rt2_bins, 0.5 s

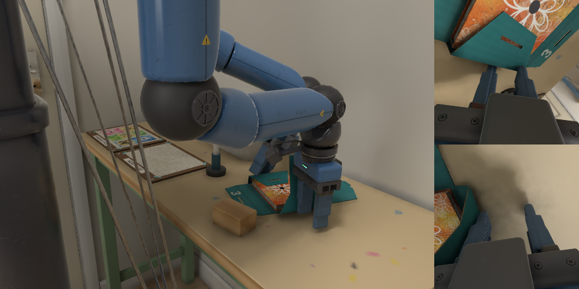R 372 -185 22, 1 0 -100, -31 -95 0, 49. L 419 24 30, -49 15 -86, -87 -17 47, 28. Base. Camera -168 -605 410, 55 76 -34, 81 -59 0

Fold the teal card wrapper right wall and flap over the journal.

0 132 138 136 130 128 128 15 128 128 128 128 128 128 185 128 128 128
